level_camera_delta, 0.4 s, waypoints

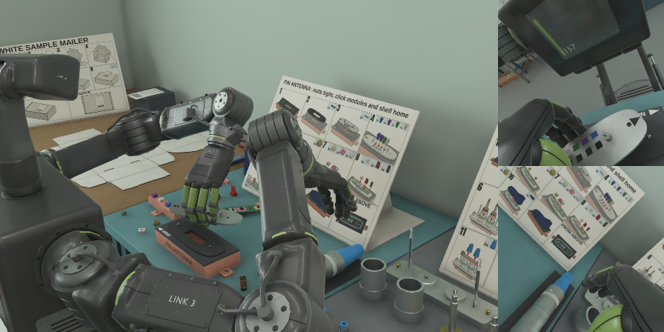R 80 488 873, 0 100 1, 69 -1 73, 96, tips 15 -12 123, 21 106 124, 4 106 125, -13 107 122, -28 104 102. L -124 551 1052, -1 100 3, 53 -1 85, 50, tips 15 -14 125, 21 -78 126, 4 -78 125, -12 -78 122, -28 -75 109. Base. Camera 641, -2 40 92, 100 6 0

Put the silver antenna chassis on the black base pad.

R500500499500500500500 L474523494501544500485t500482497i500510499m500505499r500502500l500500500 B500500500
